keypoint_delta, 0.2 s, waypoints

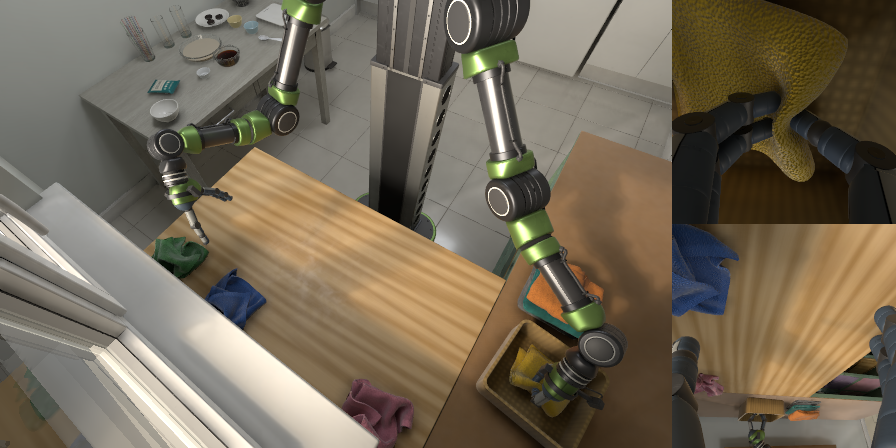R -405 821 547, 39 91 -10, 24 0 97, 126, tips 0 -76 146, 12 74 147, -12 74 147. L 436 978 110, 0 100 -1, -67 -1 -74, 6, tips 0 12 143, 12 -11 145, -12 -12 145. Base. Camera 1833, -6 85 53, 100 7 0

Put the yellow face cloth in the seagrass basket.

Rt500500500i500500500m500500500 L497511497496498496488500487t500483491i500512495m500514494 B500500500
